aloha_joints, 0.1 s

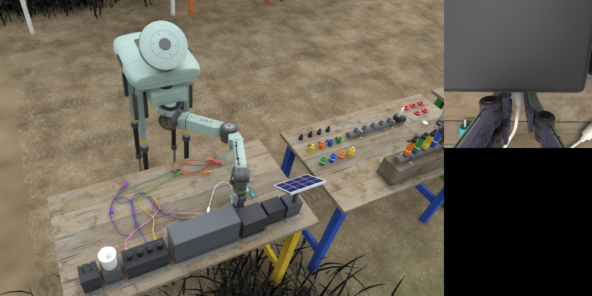R joints -46 96 81 69 -92 -99 -23, 845 127 884, 3 0 -100, 1 -100 0, 14. Torso joints 598. Base. Camera 1762 -496 2399, -62 34 -71, 42 91 7
[-0.806, 1.682, 1.417, 1.196, -1.607, -1.724, -0.410, 0.11, 0.598, 0.000, 0.000, 0.000]

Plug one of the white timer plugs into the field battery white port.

[-0.783, 1.682, 1.419, 1.155, -1.598, -1.722, -0.391, 0.00, 0.598, 0.000, 0.000, 0.000]
